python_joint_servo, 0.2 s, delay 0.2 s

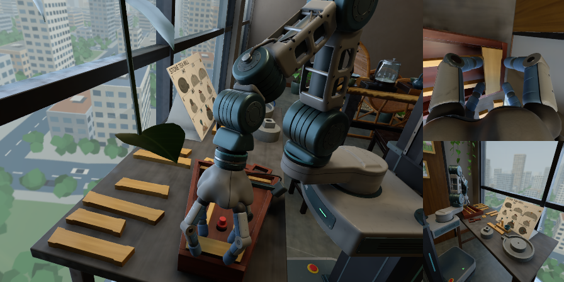R joints -7 -19 -1 139 -13 30 6, 463 212 69, 8 26 -96, 88 44 19, 67, tips 0 -43 158, 42 0 157, 0 43 157, -43 0 157. Torso joints 514. Base. Camera 540 571 482, -11 -88 -46, -99 8 10
arm.servo_j([-0.114, -0.339, -0.010, 2.419, -0.233, 0.529, 0.108])
arm.gripper.move(0.067)
arm.move_thumb(0.000, -0.043, 0.158)
arm.move_index(0.042, 0.000, 0.157)
arm.move_middle(0.000, 0.043, 0.157)
arm.move_ring(-0.043, 0.000, 0.157)
torso.move(0.514)
base.move(0.000, 0.000, 0.000)

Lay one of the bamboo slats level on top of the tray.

arm.servo_j([-0.123, -0.341, -0.035, 2.403, -0.224, 0.576, 0.120])
arm.gripper.move(0.068)
arm.move_index(0.043, 0.000, 0.157)
arm.move_middle(0.000, 0.043, 0.158)
